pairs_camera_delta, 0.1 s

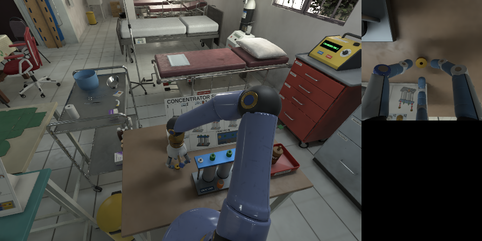R -17 206 820, 0 73 69, -96 -20 21, 44, tips 0 -30 147, 26 15 147, -26 15 147. Base. Camera 761, 0 -73 -69

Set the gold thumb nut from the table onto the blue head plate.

position x=+0 y=+3 z=+3 rotation rx=+0.1 ry=+0.0 rz=+0.1 grip=-1 thumb thumb_x=+0 thumb_y=+1 thumb_z=+0 index index_x=+1 index_y=+0 index_z=+0 middle middle_x=+0 middle_y=+0 middle_z=+0 | base forward=+0 left=+0 turn_left=+0.0
